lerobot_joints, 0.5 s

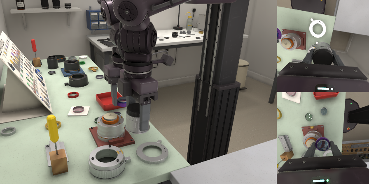R joints 76 -6 -112 82 -67 -12 88, 356 89 122, 0 0 -100, -100 0 0, 49. L joints 67 63 -94 109 -70 -18 137, 389 277 157, 0 0 -100, -6 100 0, 58. Torso joints 917. Base. Camera 611 774 471, -38 -84 -40, -91 41 1
{"right_j1.pos": 75.8, "right_j2.pos": -5.7, "right_j3.pos": -112.3, "right_j4.pos": 81.7, "right_j5.pos": -67.3, "right_j6.pos": -11.6, "right_j7.pos": 87.9, "right_grip.pos": 45, "left_j1.pos": 67.3, "left_j2.pos": 63.0, "left_j3.pos": -93.6, "left_j4.pos": 109.4, "left_j5.pos": -70.2, "left_j6.pos": -17.6, "left_j7.pos": 137.0, "left_grip.pos": 53, "t1.pos": 916.9, "forward.pos": 0.0, "left.pos": 0.0, "turn_left.pos": 0.0}

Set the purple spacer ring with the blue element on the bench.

{"right_j1.pos": 69.9, "right_j2.pos": -5.0, "right_j3.pos": -117.5, "right_j4.pos": 86.7, "right_j5.pos": -63.4, "right_j6.pos": -18.8, "right_j7.pos": 92.1, "right_grip.pos": 37, "left_j1.pos": 67.3, "left_j2.pos": 62.9, "left_j3.pos": -93.6, "left_j4.pos": 109.2, "left_j5.pos": -70.2, "left_j6.pos": -17.6, "left_j7.pos": 136.9, "left_grip.pos": 37, "t1.pos": 917.1, "forward.pos": -0.2, "left.pos": -0.2, "turn_left.pos": 0.0}
